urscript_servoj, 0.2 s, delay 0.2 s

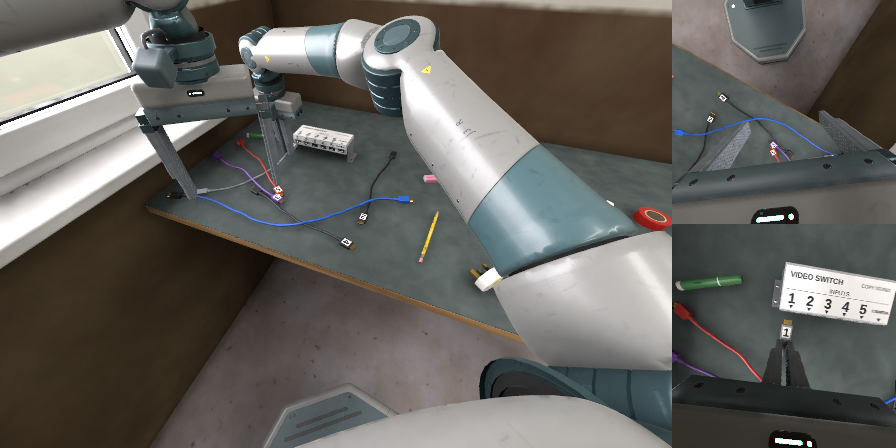R joints 104 2 -116 45 -70 81 -103, 808 -67 851, 12 -10 -99, -61 -79 0, 7. L joints 109 23 -82 108 112 -99 88, 499 52 986, 0 0 -100, 0 100 0, 128. Torso joints 529. Camera 132 -21 1253, 64 -19 -75, -28 -96 0
servoj([1.8212, 0.0379, -2.0291, 0.7914, -1.2304, 1.4096, -1.7989]) # right
rq_move(241) # right
servoj([1.9050, 0.4094, -1.4247, 1.8911, 1.9520, -1.7308, 1.5358]) # left
rq_move(0) # left
set_torso([0.529])

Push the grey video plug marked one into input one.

servoj([1.7950, 0.0174, -2.0157, 0.6851, -1.2124, 1.4439, -1.8766]) # right
rq_move(255) # right
